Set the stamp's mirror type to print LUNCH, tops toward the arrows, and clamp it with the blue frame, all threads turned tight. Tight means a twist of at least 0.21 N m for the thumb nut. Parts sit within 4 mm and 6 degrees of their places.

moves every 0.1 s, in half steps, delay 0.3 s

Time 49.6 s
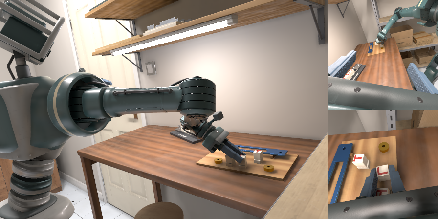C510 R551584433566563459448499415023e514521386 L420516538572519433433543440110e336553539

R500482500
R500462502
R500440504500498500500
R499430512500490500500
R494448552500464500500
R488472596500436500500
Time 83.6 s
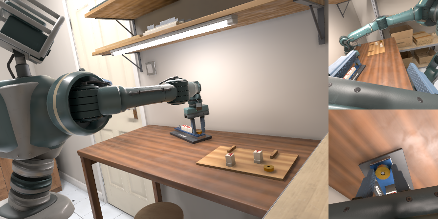C510 R529584525499600501402499483037e506522454 L420516538572519433433543440110e335553539

R500500500500452500500
R500500500500410500500
R500500500500390500500
R500500500500386500500
R500500500500384500500
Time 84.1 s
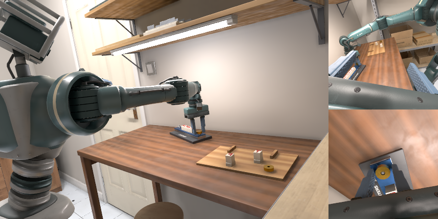C510 R529584525499600501411499454037e506523454 L420516538572519433433543440110e335553539

R500500500500386500500
R500500500500386500500
R500500500500386500500
R500500500500386500500
R500500500500386500500
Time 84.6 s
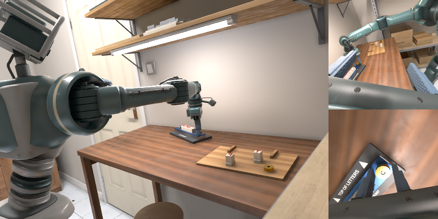C510 R529584525499600501486501401037e506523454 L420516538572519433433543440110e335553539

R500500500500384500500
R500500500500386500500
R500500500500386500500
R500500500500386500500
R500500500500384500500
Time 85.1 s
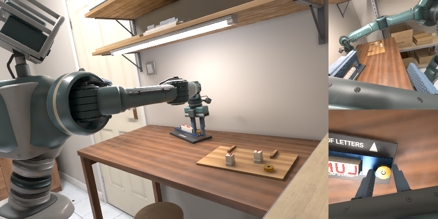C510 R529584525499600501584501446037e506523454 L420516538572519433433543440110e335553539

R500500500500386500500
R500500500500386500500
R500500500500386500500
R500500500500384500500
R500500500500386500500
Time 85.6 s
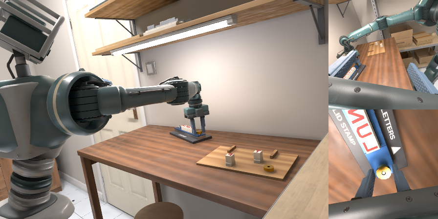C510 R529584525499600501589500546037e506523454 L420516538572519433433543440110e335553539

R500500500500386500500
R500500500500386500500
R500500500500386500500
R500500500500386500500
R500500500498384500500
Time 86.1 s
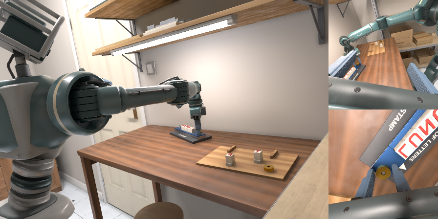C510 R529584525499600501504499600037e506523454 L420516538572519433433543440110e335553539

R500500500498394500500
R500500500500432500500
R500500500500474500500
hold
R500500500500500500500
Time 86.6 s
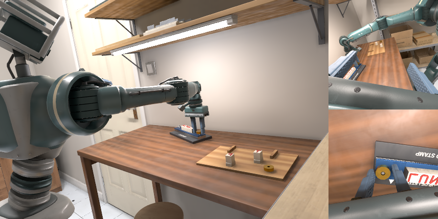C510 R529584525499600501425499567037e506523455 L420516538572519433433543440110e335553539

R500500500500500500488
hold
hold
hold
R500500500500508500500
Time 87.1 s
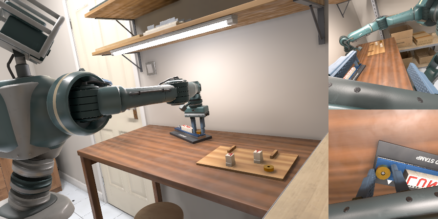C510 R529584525499600501422499563030e506523454 L420516538572519433433543440110e335553539

R500500500500546500495
R500500500500590500500
R500500500500610500500
R500500500500614500500
R500500500500614500500
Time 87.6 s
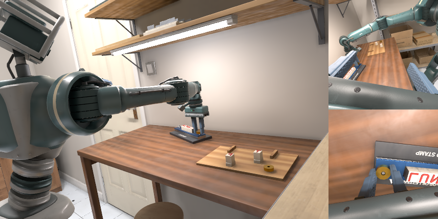C510 R529584525499600501446499584029e506523454 L420516538572519433433543440110e335553539

R500500500500616500500
R500500500500614500500
R500500500500614500500
R500500500500614500500e500492496
R500500500500614500500
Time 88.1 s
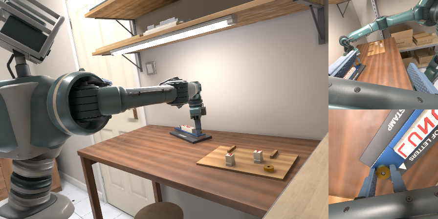C510 R529584525499600501546500589029e506523455 L420516538572519433433543440110e335553539

R500500500500614500500
R500500500500614500500
R498500500500616500500
R498500498500616500500
R498500498500616500500
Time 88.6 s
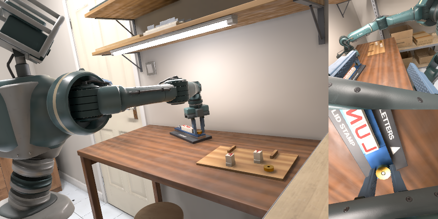C510 R530584526498600501600502505029e506522455 L420516538572519433433543440110e335552538

R498500498498614500500
R498500500498616500500
R498500500500614500500
R498500500500614500500
R498500500500614500500
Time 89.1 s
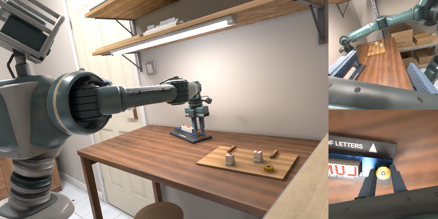C510 R530584525499600501562502422029e506523454 L420516538572519433433543440110e335552538

R498500500500614500500
R498500500500614500500
R498500500500614502500
R498500500500616502500
R498500500500616500500
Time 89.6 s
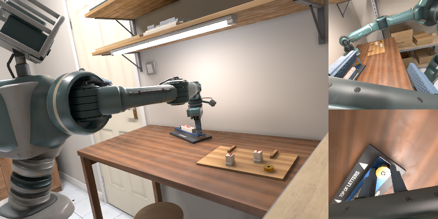C510 R530584525499600501454500411029e506523454 L420516538572519433433543440110e335552538

R498500500500608500510e502492502
R498500500500568500508
R498500500500526500500
hold
R502500500500492500500
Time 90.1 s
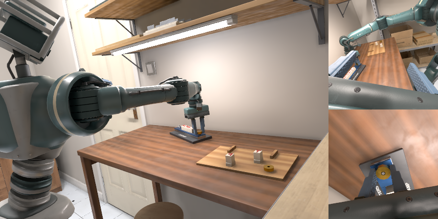C510 R529584525499600501402499482037e506522454 L420516538572519433433543440110e335553539

R502500500500454500500
R500500500500412500500
R500500500500390500500
R500500500500386500500
R500500500500386500500
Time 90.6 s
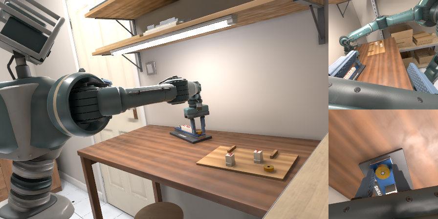C510 R529584525499600501412499453037e506522454 L420516538572519433433543440110e335553539

R500500500500384500500
R500500500500384500500
R500500500500386500500
R500500500500384500500
R500500500500384500500
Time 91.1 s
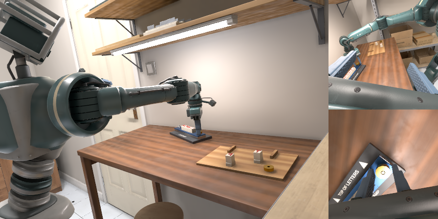C510 R529584525499600501496501400037e506522454 L420516538572519433433543440110e335553539

R500500500500386500500
R500500500500386500500
R500500500500384500500
R500500500500386500500
R500500500500384500500
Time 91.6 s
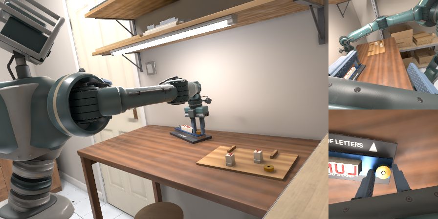C510 R529584525499600501585501447037e506523454 L420516538572519433433543440110e335553539

R500500500500386500500
R500500500500386500500
R500500500500384500500
R500500500500386500500
R500500500500386500500
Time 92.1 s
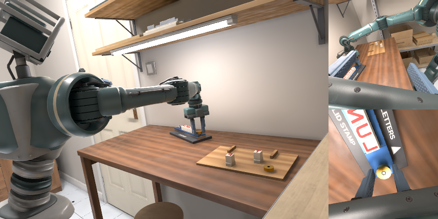C510 R529584525499600501588500547037e506523454 L420516538572519433433543440110e335553539

R500500500500386500500
R500500500500386500500
R502500500500386500500
R502500500498386500500
R500500500498386500500
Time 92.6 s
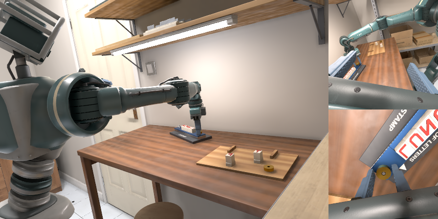C510 R529584525499600501515499599037e506523454 L420516538572519433433543440110e335553539

R498500500500392500500
R500500500500430500500
R500500500500472500500
hold
R500500500
